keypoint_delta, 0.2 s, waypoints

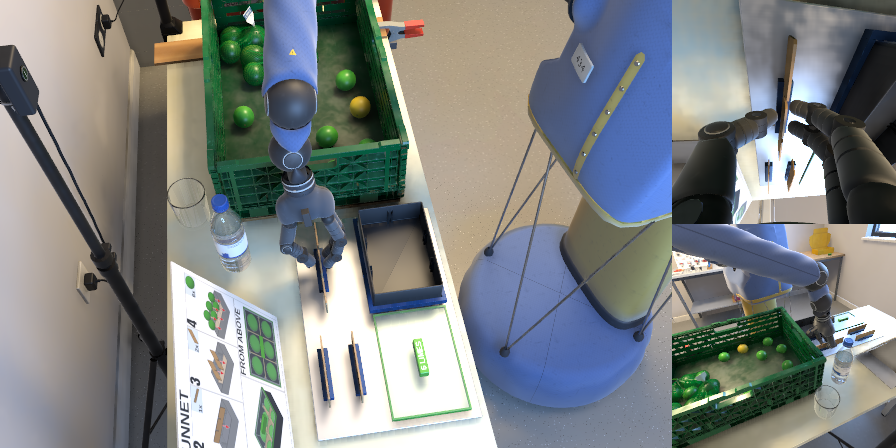R -74 1200 742, 15 96 -26, 98 -10 17, 14, tips 0 -20 177, 15 16 178, -15 16 178. Camera 1250, -3 83 56, 100 3 0

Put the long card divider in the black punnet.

R501503500508499502490501499t500505500i500495500m500495500
